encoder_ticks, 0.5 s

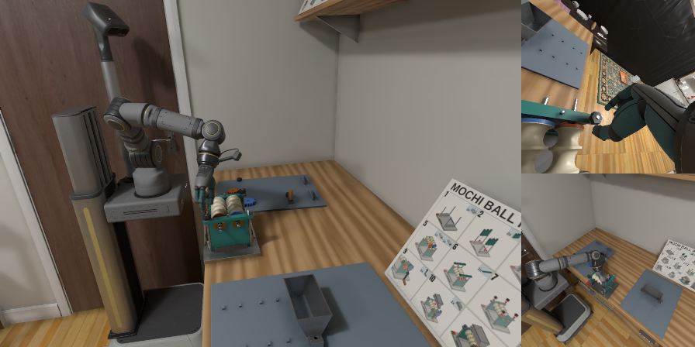R joints 101 41 75 97 102 -84 -72, 306 -394 989, 0 0 -100, -47 -88 0, 21, tips 13 16 104, 13 63 105, 6 37 62. Torso joints 521. Base. Camera 379 -1203 1391, 10 93 -37, 99 -13 -5
3195,2517,2903,3154,3209,1093,1224,21,13,16,104,13,63,105,6,37,62,521,0,0,2048

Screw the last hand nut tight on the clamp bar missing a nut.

3067,2448,2966,3211,3307,1003,1319,21,13,16,104,13,63,105,6,37,62,521,0,0,2048
